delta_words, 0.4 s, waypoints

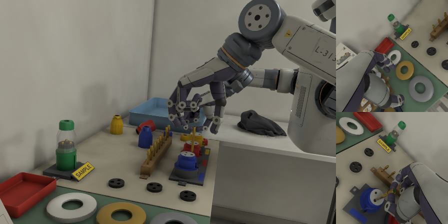R 101 241 842, -7 100 0, -100 -7 4, 1, tips 17 35 106, 19 56 108, 7 45 63, -10 42 56, -22 42 51. L 70 138 549, 0 100 0, 90 0 -44, 60, tips 15 -9 125, 24 -84 126, 6 -84 126, -10 -40 66, -22 -39 59. Camera 1171, 2 21 98, 100 -9 0

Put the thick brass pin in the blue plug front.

R down 15 tipaway 0 close 1t500504498i501494497m500500500r500499501l500500500 L left 1 up 1 ccw 1 close 1t500500500i500500500m500500500r500500500l500500500
